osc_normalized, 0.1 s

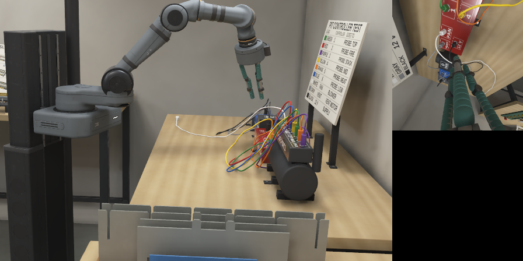R 637 316 1060, 15 34 -93, -18 -91 -37, 28. Base. Camera 1033 -1457 1347, -33 92 -23, 94 34 3

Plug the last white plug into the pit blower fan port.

[-0.097, 0.051, -0.008, 0.023, 0.099, -0.074, 0.57, 0.000, 0.000, 0.000]
